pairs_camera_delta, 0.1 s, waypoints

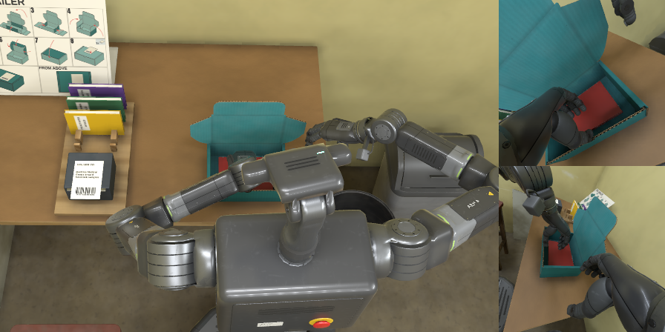R 197 -32 1714, -23 56 80, -85 -52 12, 72, tips 15 3 125, 21 90 126, 4 90 126, -13 91 122, -27 91 109. L -6 34 1767, -5 53 85, 4 85 -53, 38, tips 15 -19 125, 22 -73 126, 4 -72 125, -12 -72 122, -28 -75 109. Base. Camera 2420, 5 -49 -87

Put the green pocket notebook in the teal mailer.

R: position x=+0 y=+0 z=+0 thumb thumb_x=+0 thumb_y=+0 thumb_z=+0 index index_x=+0 index_y=+0 index_z=+0 middle middle_x=+0 middle_y=+0 middle_z=+0 ring ring_x=+0 ring_y=+0 ring_z=+0 little little_x=+0 little_y=+1 little_z=-1 | L: position x=-9 y=-20 z=-38 rotation rx=+0.8 ry=+0.2 rz=+0.1 grip=-2 thumb thumb_x=+0 thumb_y=-1 thumb_z=+0 index index_x=-1 index_y=+1 index_z=-1 middle middle_x=+0 middle_y=+1 middle_z=+0 ring ring_x=+0 ring_y=+0 ring_z=+0 little little_x=+0 little_y=+0 little_z=+0 | base forward=+0 left=+0 turn_left=+0.0
